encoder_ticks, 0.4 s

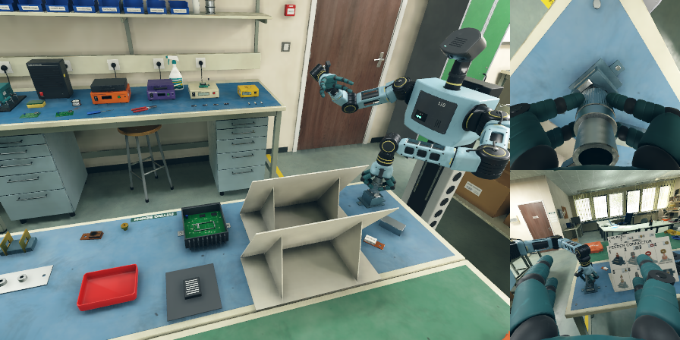R joints 46 41 -6 89 -58 83 -130, 519 -193 391, 14 99 -7, 98 -15 -13, 112, tips 19 -66 131, 19 66 131, -19 66 131, -19 -66 131. L joints 81 40 -88 96 -97 86 -170, 489 152 69, 0 -1 -100, -69 73 0, 22, tips 19 19 107, 19 -19 107, -19 -17 106, -19 17 106. Torso joints 720. Base. Camera 1333 873 781, -32 -78 -55, -93 35 4
2574,2512,1977,3058,1393,2987,565,112,19,-66,131,19,66,131,-19,66,131,-19,-66,131,2964,2504,1047,3143,940,3031,111,22,19,19,107,19,-19,107,-19,-17,106,-19,17,106,720,0,0,2048

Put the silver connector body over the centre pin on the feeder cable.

2574,2512,1977,3058,1394,2988,565,112,19,-66,131,19,66,131,-19,66,131,-19,-66,131,2961,2505,1045,3149,934,3028,124,27,19,23,108,19,-22,107,-19,-20,106,-19,20,107,720,0,0,2048
